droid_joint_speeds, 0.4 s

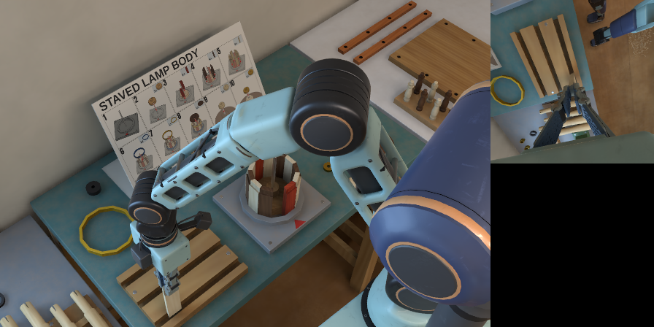R joints -35 25 5 116 -3 39 -49, 361 278 950, 0 0 -100, -100 -3 0, 9. Torso joints 393. Base. Camera -162 518 2028, 48 -39 -78, -62 -78 1

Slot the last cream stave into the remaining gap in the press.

[0.42, -0.27, -0.11, 0.40, 0.09, -0.15, -0.21, 1.00, 0.000, 0.000, 0.000, 0.000]
